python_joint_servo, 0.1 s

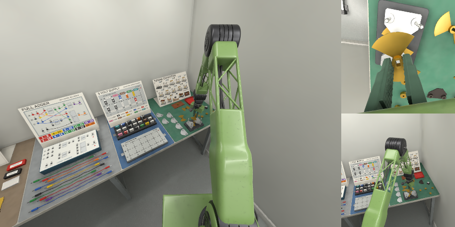R joints 4 51 109 0 20 -145, 826 -48 111, 0 0 -100, 62 78 0, 17. Torso joints 816. Base. Head -1 44. Camera 22 193 920, 72 -1 -69, -2 -100 0
arm.servo_j([0.061, 0.895, 1.899, -0.008, 0.345, -2.527])
arm.gripper.move(0.017)
torso.move(0.816)
base.move(0.000, 0.000, 0.000)
head.move(-0.020, 0.760)

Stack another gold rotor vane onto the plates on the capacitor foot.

arm.servo_j([0.058, 0.904, 1.893, -0.043, 0.354, -2.489])
arm.gripper.move(0.010)
head.move(-0.023, 0.760)
